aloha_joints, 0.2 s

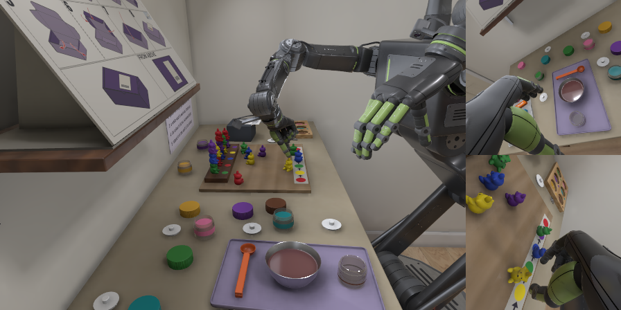R joints 100 7 -118 72 121 -110 161, 413 -91 81, -39 13 -91, -34 -94 1, 22, tips 15 21 125, 16 72 126, 6 44 74, -10 40 66, -21 39 60. L joints 37 86 -5 118 84 -87 29, 397 400 273, 0 0 -100, -100 0 0, 96, tips 15 12 123, 21 -106 124, 4 -106 125, -13 -107 122, -28 -104 102. Torso joints 349. Base. Camera 714 834 458, -12 -92 -37, -99 15 -6
[0.646, 1.505, -0.085, 2.064, 1.473, -1.527, 0.498, 1.00, 0.015, 0.012, 0.123, 0.021, -0.106, 0.124, 0.004, -0.106, 0.125, -0.013, -0.107, 0.122, -0.028, -0.104, 0.102, 1.737, 0.126, -2.064, 1.265, 2.118, -1.913, 2.808, 0.22, 0.015, 0.021, 0.125, 0.016, 0.072, 0.126, 0.006, 0.044, 0.074, -0.010, 0.040, 0.066, -0.021, 0.039, 0.060, 0.349, 0.000, 0.000, 0.000]

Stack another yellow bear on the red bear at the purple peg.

[0.647, 1.504, -0.086, 2.064, 1.472, -1.528, 0.497, 1.00, 0.015, 0.012, 0.123, 0.021, -0.106, 0.124, 0.004, -0.106, 0.125, -0.013, -0.107, 0.122, -0.028, -0.104, 0.102, 1.714, 0.120, -2.068, 1.253, 2.099, -1.899, 2.789, 0.21, 0.015, 0.024, 0.125, 0.015, 0.070, 0.126, 0.006, 0.044, 0.075, -0.010, 0.040, 0.066, -0.022, 0.039, 0.059, 0.349, 0.000, 0.000, 0.000]
